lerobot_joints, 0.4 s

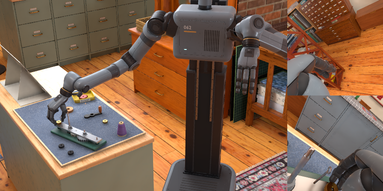R joints -13 34 24 88 22 -55 24, 411 -670 70, 0 -1 -100, 72 -69 1, 20, tips 14 29 123, 25 67 125, 6 63 124, -14 43 56. L joints 42 65 -18 129 59 -98 53, 560 217 436, 0 1 -100, -100 1 0, 96, tips 17 13 122, 29 -106 123, 6 -107 125, -18 -107 121. Torso joints 720. Base. Camera 1977 253 1094, -85 -26 -45, -27 96 -3
{"right_j1.pos": -12.6, "right_j2.pos": 33.9, "right_j3.pos": 24.4, "right_j4.pos": 88.2, "right_j5.pos": 21.9, "right_j6.pos": -55.0, "right_j7.pos": 23.7, "right_grip.pos": 21, "right_thumb_x.pos": 13.7, "right_thumb_y.pos": 28.6, "right_thumb_z.pos": 122.9, "right_index_x.pos": 25.4, "right_index_y.pos": 67.3, "right_index_z.pos": 124.6, "right_middle_x.pos": 5.6, "right_middle_y.pos": 63.0, "right_middle_z.pos": 123.9, "right_ring_x.pos": -13.6, "right_ring_y.pos": 43.2, "right_ring_z.pos": 56.2, "left_j1.pos": 42.4, "left_j2.pos": 64.7, "left_j3.pos": -18.5, "left_j4.pos": 129.0, "left_j5.pos": 58.6, "left_j6.pos": -97.7, "left_j7.pos": 53.4, "left_grip.pos": 100, "left_thumb_x.pos": 16.9, "left_thumb_y.pos": 12.7, "left_thumb_z.pos": 122.0, "left_index_x.pos": 29.1, "left_index_y.pos": -106.0, "left_index_z.pos": 123.5, "left_middle_x.pos": 5.6, "left_middle_y.pos": -106.9, "left_middle_z.pos": 124.6, "left_ring_x.pos": -18.0, "left_ring_y.pos": -107.0, "left_ring_z.pos": 121.0, "t1.pos": 720.4, "forward.pos": 0.0, "left.pos": 0.0, "turn_left.pos": 0.0}

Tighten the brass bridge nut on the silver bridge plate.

{"right_j1.pos": -12.6, "right_j2.pos": 33.9, "right_j3.pos": 24.4, "right_j4.pos": 88.3, "right_j5.pos": 22.1, "right_j6.pos": -55.2, "right_j7.pos": 23.7, "right_grip.pos": 37, "right_thumb_x.pos": 17.0, "right_thumb_y.pos": 19.4, "right_thumb_z.pos": 123.0, "right_index_x.pos": 26.5, "right_index_y.pos": 75.3, "right_index_z.pos": 124.6, "right_middle_x.pos": 5.6, "right_middle_y.pos": 73.5, "right_middle_z.pos": 124.0, "right_ring_x.pos": -13.6, "right_ring_y.pos": 42.2, "right_ring_z.pos": 61.2, "left_j1.pos": 42.6, "left_j2.pos": 64.6, "left_j3.pos": -18.6, "left_j4.pos": 129.0, "left_j5.pos": 58.6, "left_j6.pos": -97.9, "left_j7.pos": 53.5, "left_grip.pos": 100, "left_thumb_x.pos": 16.9, "left_thumb_y.pos": 12.7, "left_thumb_z.pos": 122.0, "left_index_x.pos": 29.1, "left_index_y.pos": -106.0, "left_index_z.pos": 123.5, "left_middle_x.pos": 5.6, "left_middle_y.pos": -106.9, "left_middle_z.pos": 124.6, "left_ring_x.pos": -18.0, "left_ring_y.pos": -107.0, "left_ring_z.pos": 121.0, "t1.pos": 720.4, "forward.pos": 0.0, "left.pos": 0.0, "turn_left.pos": 0.1}
